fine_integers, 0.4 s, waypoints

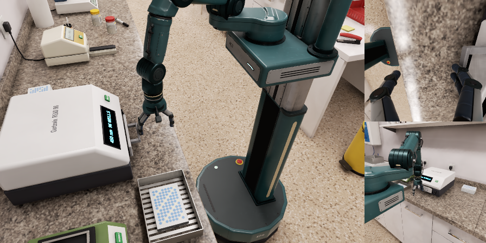R 472 98 55, 0 0 -100, 100 1 0, 94, tips 0 -54 122, 10 55 123, -10 55 123. Camera 570 780 702, -20 -71 -67, -96 27 0
47169,9850,5531,-22096,-22278,27,9427,0,-5397,12188,967,5470,12304,-967,5470,12325

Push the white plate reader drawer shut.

46246,9878,5877,-22102,-22293,11,9342,0,-5413,12184,967,5368,12290,-967,5412,12309
